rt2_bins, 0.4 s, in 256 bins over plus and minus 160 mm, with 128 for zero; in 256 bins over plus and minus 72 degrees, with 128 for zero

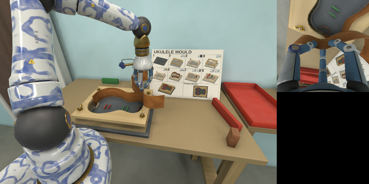R 423 -175 170, 0 0 -100, 100 -5 0, 24, tips 0 -27 147, 25 11 147, -5 3 146. Base. Camera -117 -280 463, 84 20 -51, 21 -98 -4

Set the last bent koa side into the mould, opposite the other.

0 105 163 128 128 128 180 215 128 128 128 128 128 128 128 128 128 128 128 128
